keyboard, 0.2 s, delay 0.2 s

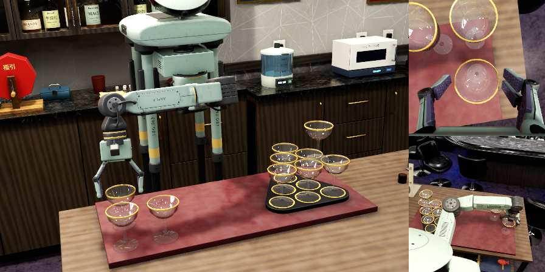R -265 587 1224, 4 97 -25, -99 0 -15, 101. Base. Camera 714, -2 33 94, 100 5 0

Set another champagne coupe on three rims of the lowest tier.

-
